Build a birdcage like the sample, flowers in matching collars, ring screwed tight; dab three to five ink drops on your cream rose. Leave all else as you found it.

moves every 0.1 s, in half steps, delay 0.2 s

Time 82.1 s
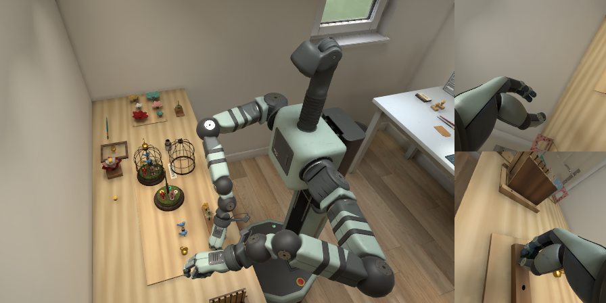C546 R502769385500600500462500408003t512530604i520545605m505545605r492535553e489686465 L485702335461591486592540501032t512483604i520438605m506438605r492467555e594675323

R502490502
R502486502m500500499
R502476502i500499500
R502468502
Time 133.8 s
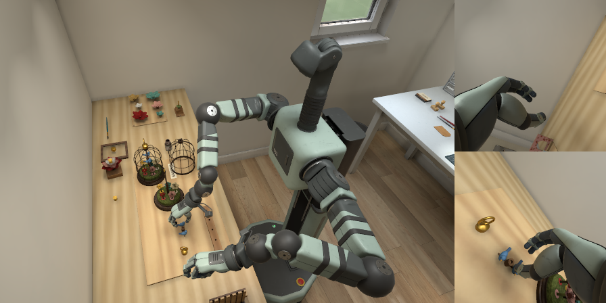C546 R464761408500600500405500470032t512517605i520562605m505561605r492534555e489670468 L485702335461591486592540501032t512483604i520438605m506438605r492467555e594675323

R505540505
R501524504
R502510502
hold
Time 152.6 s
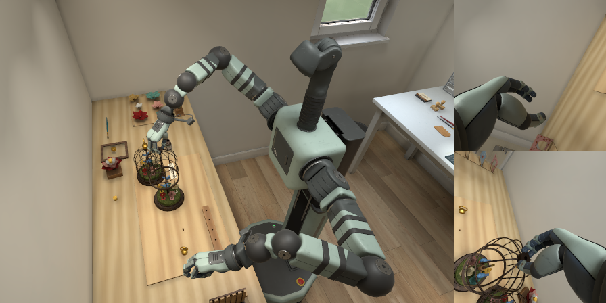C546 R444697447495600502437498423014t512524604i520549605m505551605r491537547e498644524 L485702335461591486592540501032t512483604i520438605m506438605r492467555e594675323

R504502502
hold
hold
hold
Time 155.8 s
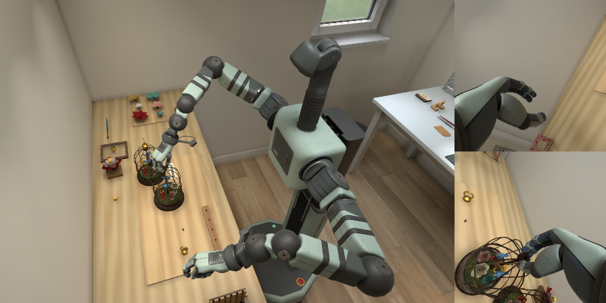C546 R445722447495600502435498424014t512524604i520549605m505552606r491537547e493654525 L485702335461591486592540501032t512483604i520438605m506438605r492467555e594675323

R502516502
R504516502
R504514502
R502508502
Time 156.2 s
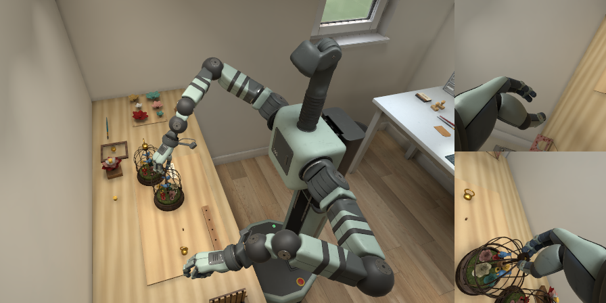C546 R445725447495600502435498424014t512524604i520550605m505552606r491537547e492656525 L485702335461591486592540501032t512483604i520438605m506438605r492467555e594675323

R502504502
hold
hold
Rt502513496i499494498m500494497
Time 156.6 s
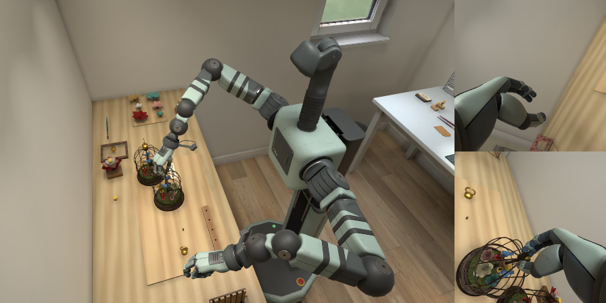C546 R445727447495600501435498424014t512524604i520549605m505551605r491537547e492657525 L485702335461591486592540501032t512483604i520438605m506438605r492467555e594675323

Rt501504499i500498499m500498499
Rt500499500i500501500m500501500
hold
Ri500501500m500501500
Rt500499500i500501500m500501500
Rt500497500i500503500m500504500
Rt500493499i500508500m500509500r500499502
Rt500492500i500511500m500514500r500498505
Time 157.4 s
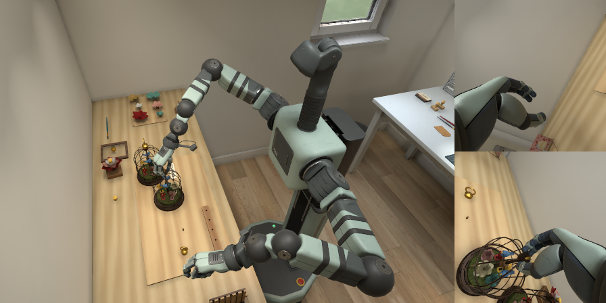C546 R445728447495600502435498424018t512522605i520551605m505553605r491537547e492657525 L485702335461591486592540501032t512483604i520438605m506438605r492467555e594675323

Rt501495500m500510500r500498506
Rt501499500i500505500m500503500r500499505
hold
R502496502m500498500r501500502
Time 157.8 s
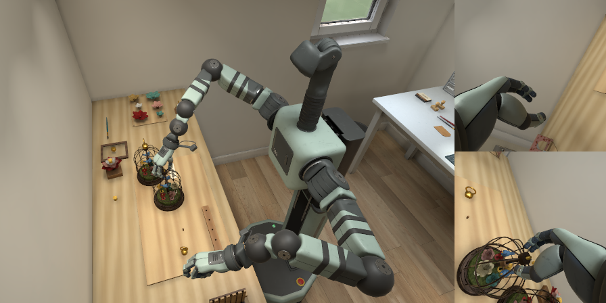C546 R445728447495600502435498424037t512515604i520562605m505566605r491534553e492657525 L485702335461591486592540501032t512483604i520438605m506438605r492467555e594675323

R502484502
R502472498t500498500i500503500m500501500
R510476483495500507500
R521492462488498517500
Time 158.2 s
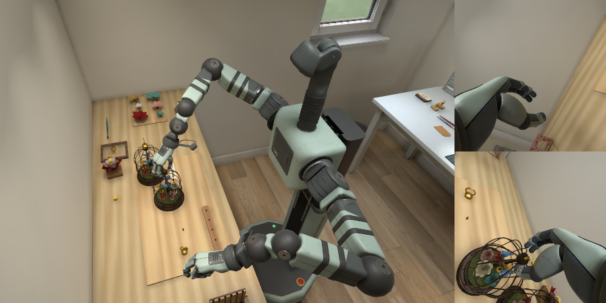C546 R445726447495600502435498424036t513515604i520563605m505564605r492534555e492656525 L485702335461591486592540501032t512483604i520438605m506438605r492467555e594675323

R529514441482498528500e485526490
R536534424478498532500e475542477
R538544418479496526500e469546456
R536548418484494518500e470544446
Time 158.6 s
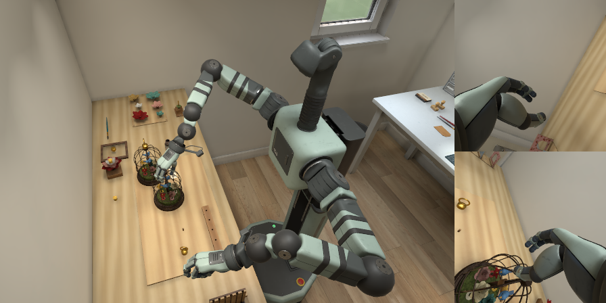C546 R449726437480598492437481425039t513513604i520566605m505565605r492534555e491657524 L485702335461591486592540501032t512483604i520438605m506438605r492467555e594675323

R534550420491490509500e472544432
R532550419496488501500e477538425
R530548417501488492500e484530417
R530548417508488487500e489528406
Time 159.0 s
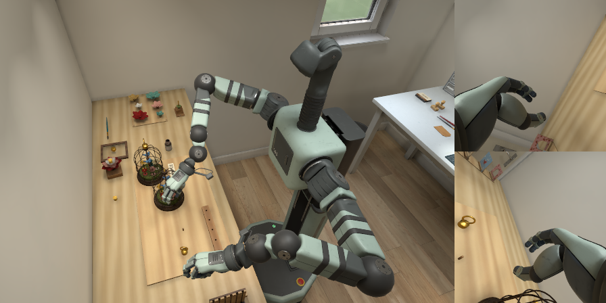C546 R456737418471594481444467424040t513513604i520566605m505565605r492534555e485667512 L485702335461591486592540501032t512483604i520438605m506438605r492467555e594675323

R530548417514488482500e498522399
R530546417519488476500e507520394
R528544419521488476500e515526393
R527542427519488478500
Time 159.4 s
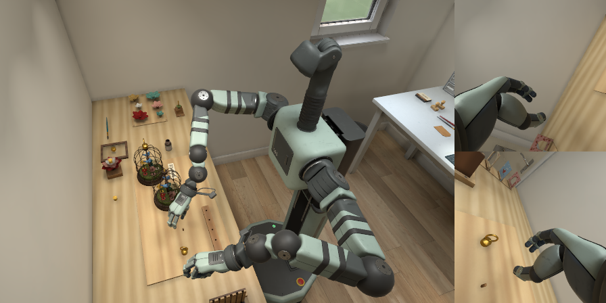C546 R463748399483598486448480417040t513513604i520566605m505565605r492534555e483672492 L485702335461591486592540501032t512483604i520438605m506438605r492467555e594675323

R521530446514492484500
R512516467509496491500
R505506489504498497500
R502500500
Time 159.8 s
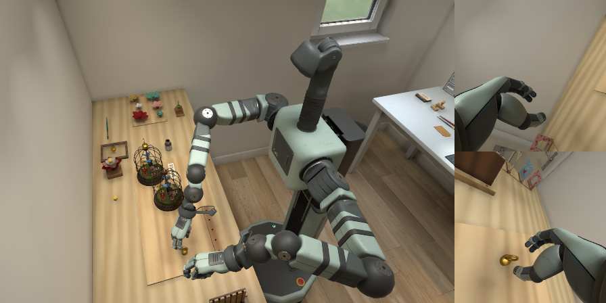C546 R468756385499600499453498412040t513513604i520566605m505565605r492534555e487677472 L485702334461591486592540501032t512483604i520438605m506438605r492467555e594675323

hold
hold
R502508502
R502522502
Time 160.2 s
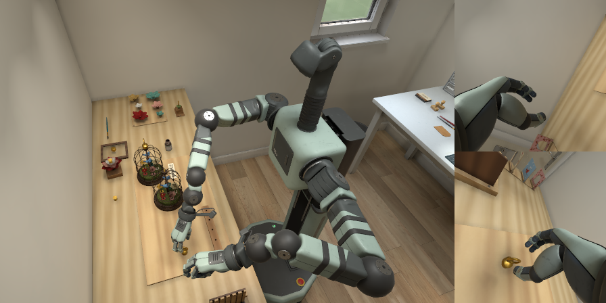C546 R469757384500600500453500412040t513513604i520566605m505565605r492534555e488678469 L485702335461591485592540500032t512483604i520438605m506438605r492467555e594675323

R501538504
R501550506
R501550506
R501544504
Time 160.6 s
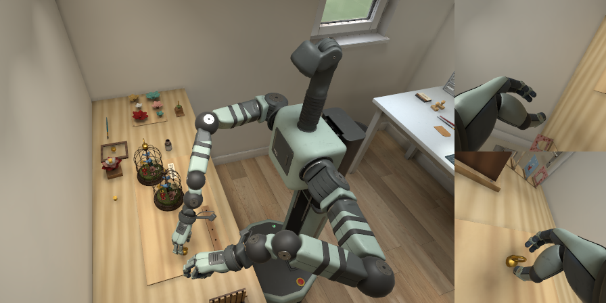C546 R469763384500600500453500412040t513513604i520566605m505565605r492534555e488681468 L485702335461591486592540501032t512483604i520438605m506438605r492467555e594675323

R502530502
R502516502
R501508504
hold
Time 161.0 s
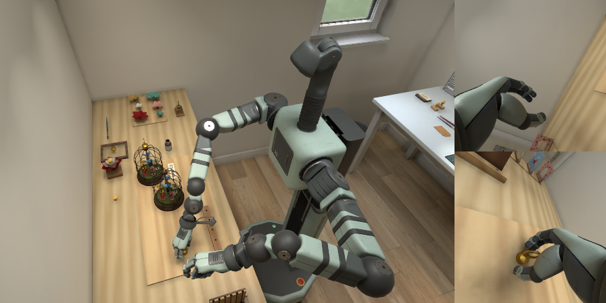C546 R468772384500600500453500412040t513513604i520566605m505565605r492534555e489687467 L485702335461591486592540501032t512483604i520438605m506438605r492467555e594675323

hold
Rt500502500i500499500m500499500
Rt500505500i500495500m500495500
hold
Rt500504500i500496500m500495500
Rt500503500i500496500m500495500
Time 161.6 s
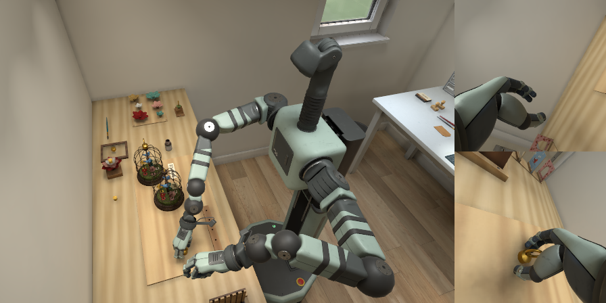C546 R468772384500600500453500412036t513515604i520564605m505564605r492534555e489688467 L485702335461591486592540501032t512483604i520438605m506438605r492467555e594675323

Rt500503500i500496500m500496500
R502498502t500503500i500496500m500495500
Rt500503500i500496500m500495500
Rt500503500i500496500m500495500
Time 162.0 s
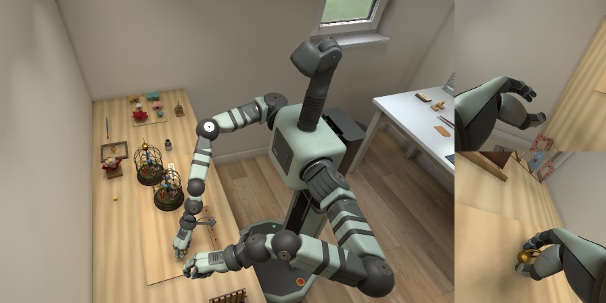C546 R468772384500600500453500412026t513520604i520559605m505558605r492534555e489688467 L485702335461591486592540501032t512483604i520438605m506438605r492467555e594675323

Rt500504500i500496500m501500500
Rt500499500i500496500m500501500
Rt500501500i499500500m500498499
Rt500505499i499499500m500495499
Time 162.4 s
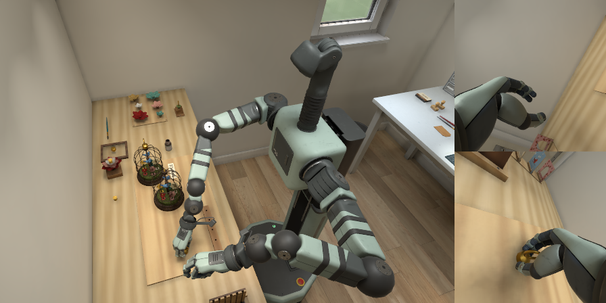C546 R468772384500600500453500412020t513521604i520554605m505554606r492534555e489688467 L485702335461591486592540501032t512483604i520438605m506438605r492467555e594675323

Rt501510498i499498499m500495498r499500497
R502498502t500506498i500499499m500497499
R502494502t500506499i500498499
R502486502t500507499m500496499r500500498
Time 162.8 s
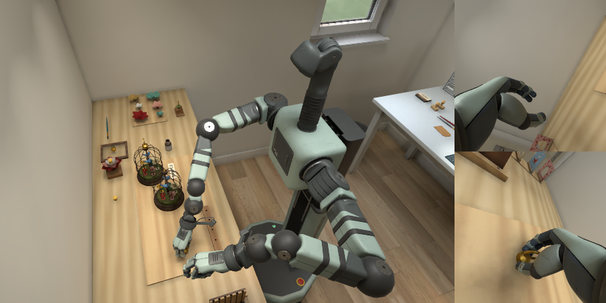C546 R468772384500600500453500412019t513522604i520554605m506553605r492534554e489688467 L485702335461591486592540501032t512483604i520438605m506438605r492467555e594675323

R502474502i499497500r500500498
R502466502t500508498i499496499m499495498r500500498
R501468504r500500498
R501476504e497492506
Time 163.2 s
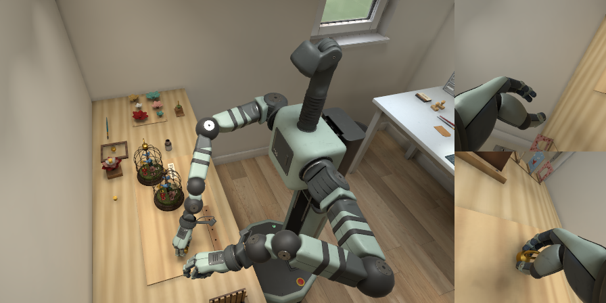C546 R469770384500600500453500412019t513523605i520554605m506554606r491534551e489686467 L485702335461591486592540501032t512483604i520438605m506438605r492467555e594675323

R502486502500500498500r500501498
Rt500508498
Rr500501498
Rt500509498
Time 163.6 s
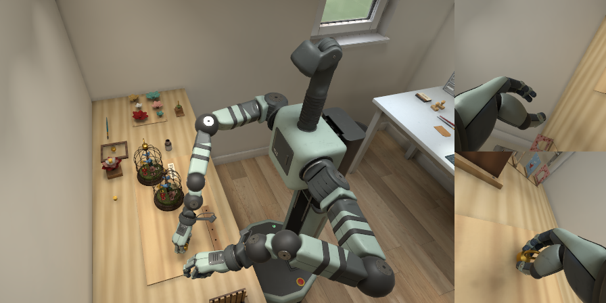C546 R469765384500600500453500412018t513523604i520553605m505553605r491535549e488683468 L485702335461591486592540501032t512483604i520438605m506438605r492467555e594674323

R501498504r500501499
R499492512500494500500
R493482525500486500500m500495498
R484466544498474500500t500510498
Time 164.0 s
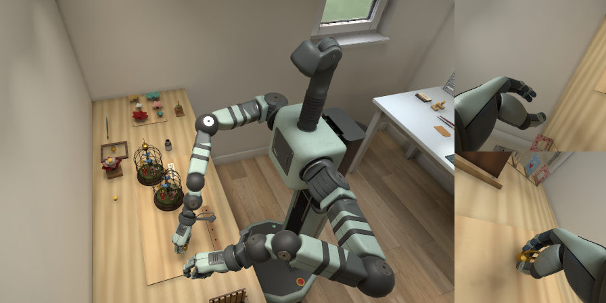C546 R469765385500600500454500411018t513523604i520553605m505553605r491536547e488683468 L485702335461591486592540501032t512483604i520438605m506438605r492467555e594675323

R478454562498462500500i500496499
R475444571500452500500t500510497m500494498
R475440575500448500500i499495499
R472440577500446500500t501511497e495466556
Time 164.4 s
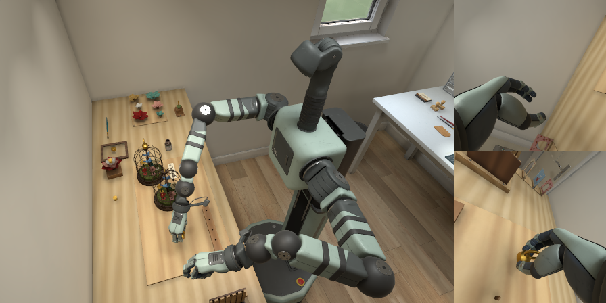C546 R465757395500600500475500403018t512523604i520553605m505553605r491536547e485677478 L485702335461591486592540501032t512483604i520438605m506438605r492467555e594675323

R473440575500444500500
R472440577500442498500
R474438577500440498500
R476438578500436500500
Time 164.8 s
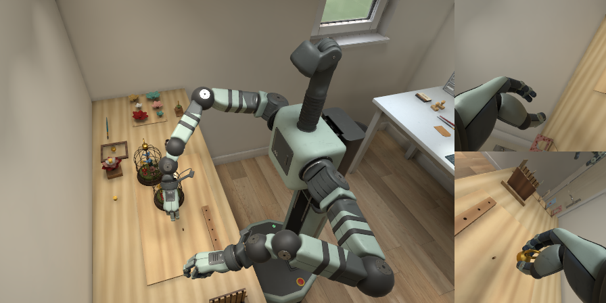C546 R458744411500600500516500401018t513523604i520554605m505553605r491536547e484668491 L485702335461591486592540501032t512483604i520438605m506438605r492467555e594675323

R476440578500434500500
R477440576502434500500
R477440576502434500500
R474442579502434498500
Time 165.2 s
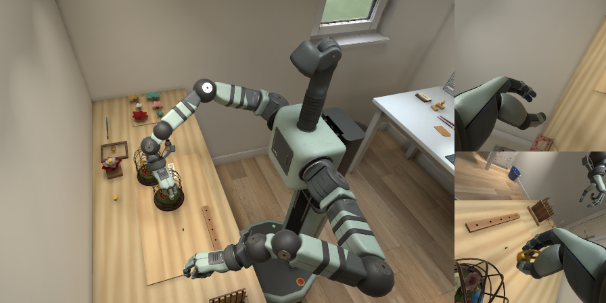C546 R452731427500600499560500420018t513523604i520554605m505553605r491536547e485661492 L485702335461591486592540501032t512483604i520438605m506438605r492467555e594675323

R476448578502436498500
R482464566500448498500
R488482549500462500500
R495502528502480500500
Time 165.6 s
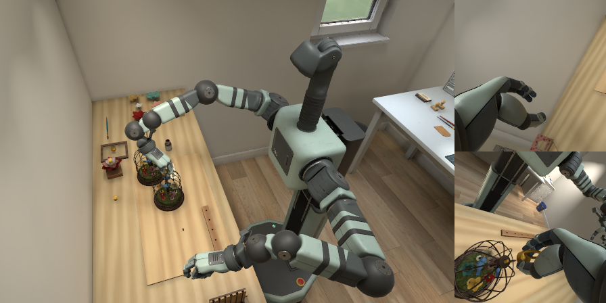C546 R446720443500600500590500456018t513523604i520554605m505553605r491536547e487658486 L485702335461591486592540501032t512483604i520438605m506438605r492467555e594675323

R501512510502494500500
R504512502
R504504502500500500500t500510498
hold
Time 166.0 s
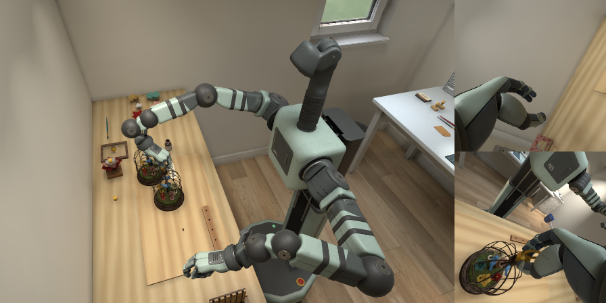C546 R445720448500600500595500468018t513523604i520554605m505553605r491536547e487660484 L485702335461591486592540500032t512483604i520438605m506438605r492467555e594675323

hold
hold
R502500502
R504504500
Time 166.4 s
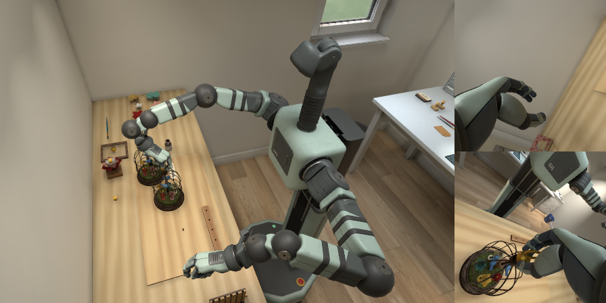C546 R445721448500600501595500468018t512523604i520553605m505553605r491536547e487661484 L485702335461591486592540501032t512483604i520438605m506438605r492467555e594675323

R504508499
R504508500
R504508500
R504510502
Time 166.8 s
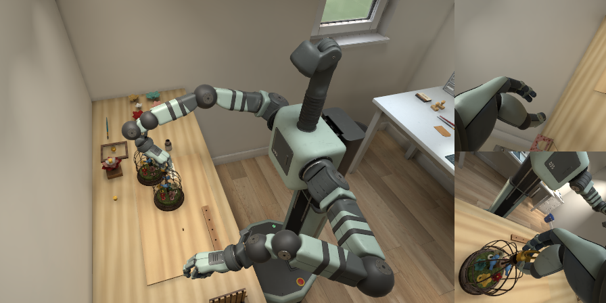C546 R445722447500600501595500468018t512523604i520553605m505553605r491536547e486661484 L485702335461591486592540501032t512483604i520438605m506438605r492467555e594675323

R504510502
R503510504
R503512504
R503512504
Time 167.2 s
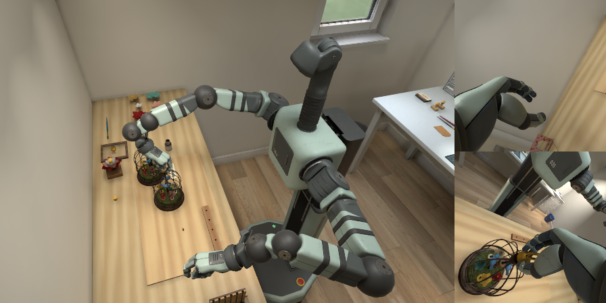C546 R445723447500600500595500468017t512523604i520553605m505553605r491536547e486662484 L486702335461591486592540501032t512483604i520438605m506438605r492467555e594675323

hold
hold
R501514506498542500500t502515495i499494498m500493497
R499514508498584500500
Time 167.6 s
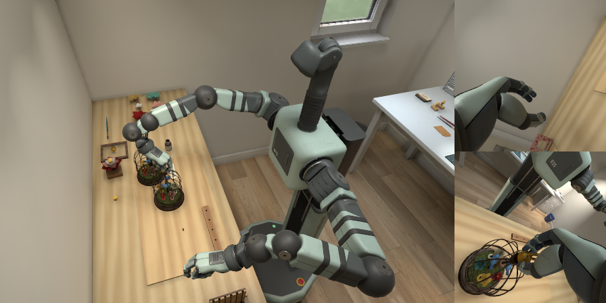C546 R445723447500600500595500468017t511523605i520553605m505553605r491536547e486662484 L486702335461591486592540501032t512483604i520438605m506438605r492467555e594675323

R501508510498600500500t502515495m500495498
R503502508500600500500t503515496i499491497m500494498
R505502507500600500500t504516495i498489496m500492497e513492606
R505502505500600500500
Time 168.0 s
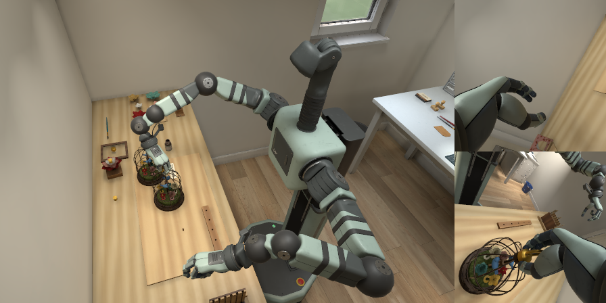C546 R445725447500600499562500421016t510525603i520554605m505552605r491536547e487656498 L485702335461591486592540500032t512483604i520438605m506438605r492467555e594675323

R505502505502600500500t506517495i498490497
R507502505500602498500
R508502503500600498500e515504544
R506502501500592500500
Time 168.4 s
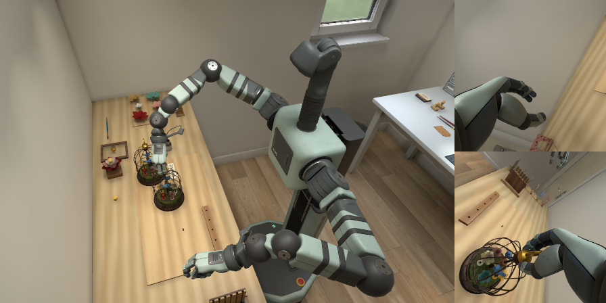C546 R445725448499600501493500400015t510525604i520554605m505552605r491536547e491655519 L485702335461591486592540501032t512483604i520438605m506438605r492467555e594675323

R506502499500558500500
R506502499500522500500t506516495
hold
Rt507515496
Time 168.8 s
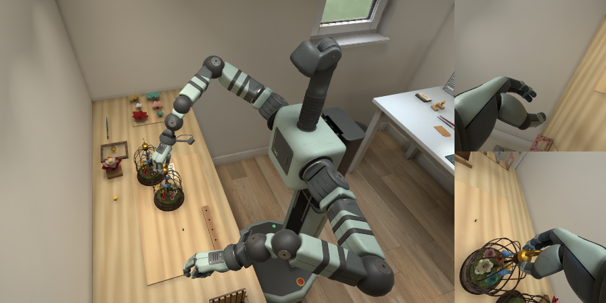C546 R445725448499600500443500418015t510525604i520554605m505552605r491536547e493654525 L485702335461591486592540501032t512483604i520438605m506438605r492467555e594675323

R506502501500506500500i499490497
R506502501500542498500
R508500501500578498500m500494498
R508500499502594500500t505514496
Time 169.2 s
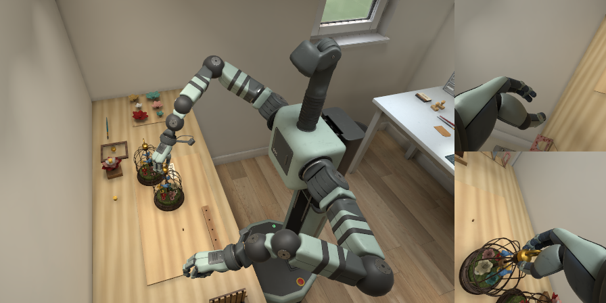C546 R445725448499600500437500422016t511524604i520554605m505552605r491536547e493654525 L485702335461591485592540500032t512483604i520438605m506438605r492467555e594675323

R506500497502598500500t505513496i498490497
R504500497500600500500t505512497i498491497m500494498e488482386
R504500497500600500500m500495498e498484371
R504500497502600500500t505511497e518476353
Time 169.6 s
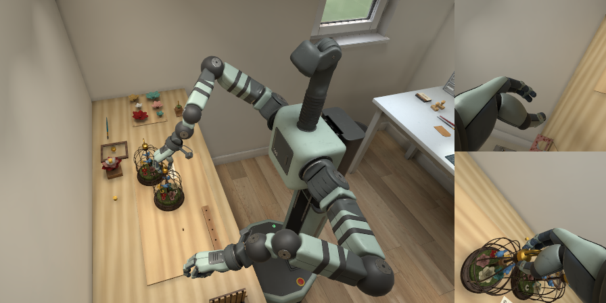C546 R445725448500600500402501480016t512525604i520554605m505552605r491536547e492647512 L485702335461591485592540501032t512483604i520438605m506438605r492467555e594675323

R502500498502600500500e538478343
R500498498502602502500e545494348
R498498498502594502500t504512496e543518364
R498496498500558502500
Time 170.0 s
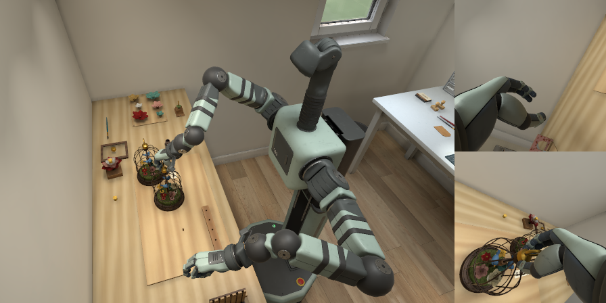C546 R445725448501600501414501552016t512524604i520554605m505552605r491536547e496643483 L485702335461591485592540501032t512483604i520438605m506438605r492467555e594675323

R500496500498522502500
Rt504515496i498489497m500494498
Rt504517495i498489496
R502498500m500494497
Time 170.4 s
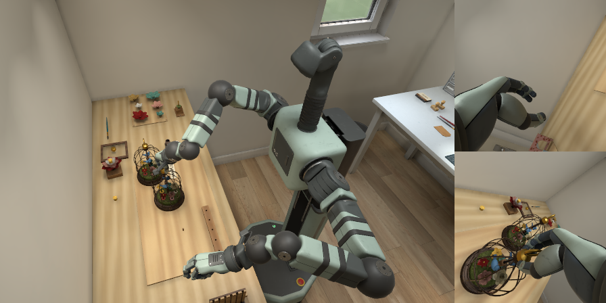C546 R445725447501600500438500579016t513524604i520554605m505551605r491536547e501645466 L485702334461591486592540501032t512483604i520438605m506438605r492467555e594675323

Rt504516495
hold
hold
hold
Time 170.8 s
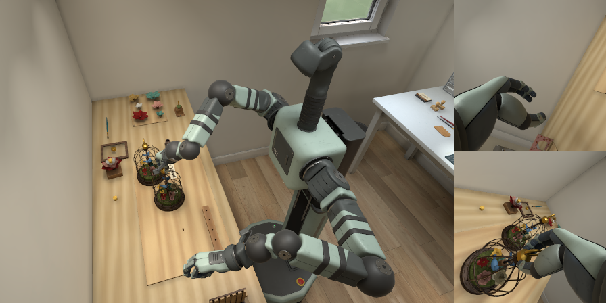C546 R445725447500600500438500579016t513524604i519554605m505551605r491536547e501645466 L485702335461591486592540501032t512483604i520438605m506438605r492467555e594675323

Rt503513496i499492497m500496498
Rt501505499i500497499m500498499
Rt500499500i500501500m500501500
hold
Rt500499500
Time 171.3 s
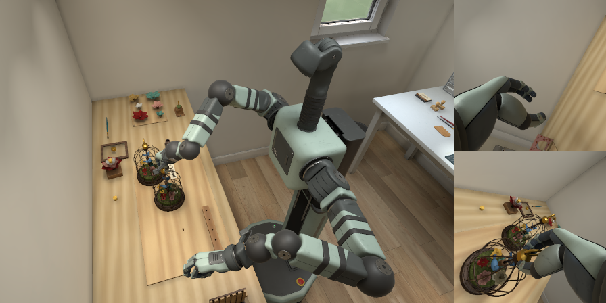C546 R445725447501600500438500579017t512523604i520555605m505552605r491536547e501645466 L485702335461591486592540501032t512483604i520438605m506438605r492467555e594675323

Ri500501500m500501500
Rt501498500i500503500m500502500
Rt501495500i500505500m500507500r500499502
Rt501494500m501508499r500499504
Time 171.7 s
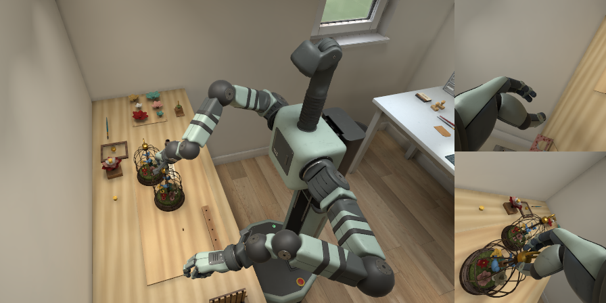C546 R445725447500600500438500579021t512521604i519556605m504554605r491536547e501645466 L485702335461591486592540501032t512483604i520438605m506438605r492467555e594675323

Rt500497500m501506500r500499504
R503500504500496500500t499500500m501502500r500499505
R503498504500458500500t500501500r500499504
R504496502500416500500m500499500r500499504
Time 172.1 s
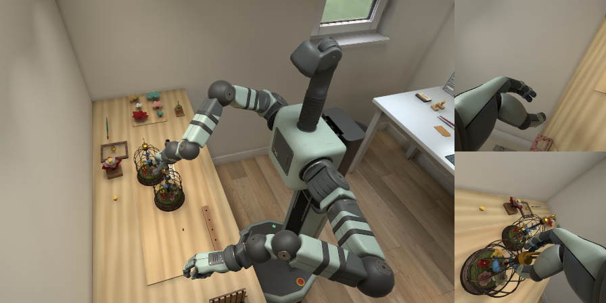C546 R445725447500600500438500578032t513516604i519560605m505562605r491535551e501645466 L485702335461591486592540501032t512483604i520438605m506438605r492467555e594675323

R508496503498396500500
R507498505498392500500
R503498506498390500500
R501500504498390500500
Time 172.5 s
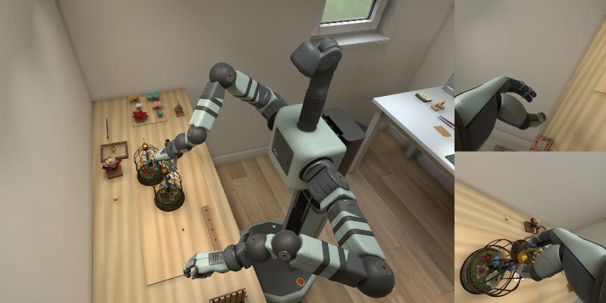C546 R446724447500600501404500528031t513517604i519560605m506561605r491534555e502636479 L485702335461591486592540501032t512483604i520438605m506438605r492467555e594675323

R500500504500390500500
R499498506500390500500
R497498506498390500500
R500500504498390500500
